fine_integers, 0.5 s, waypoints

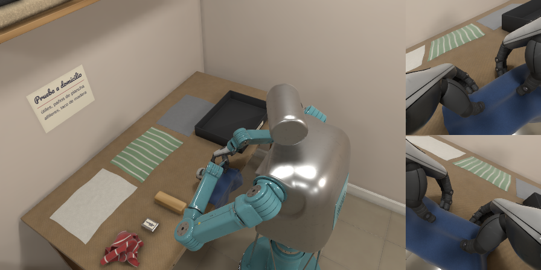R 418 -51 837, -14 34 -93, 99 0 -15, 43, tips 15 18 124, 21 75 125, 4 76 125. L 422 37 840, -15 -34 -93, -99 0 16, 30, tips 15 -25 124, 21 -68 125, 4 -72 125. Base. Camera -114 807 2006, 43 -60 -68, -84 -54 -6
41773,-5074,83744,-19966,-19423,-1941,4296,1535,1787,12426,2130,7535,12547,402,7631,12538,42221,3737,84003,19901,-19357,1901,2995,1538,-2510,12368,2128,-6794,12476,391,-7216,12496,0,0,0

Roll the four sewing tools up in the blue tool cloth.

41730,-5186,82296,-20345,-20307,-3520,2793,1558,2146,12410,2126,7342,12530,405,7438,12501,42345,3720,84284,20073,-19816,2751,5251,1529,-1140,12447,2131,-8212,12560,388,-8244,12576,-6,0,2
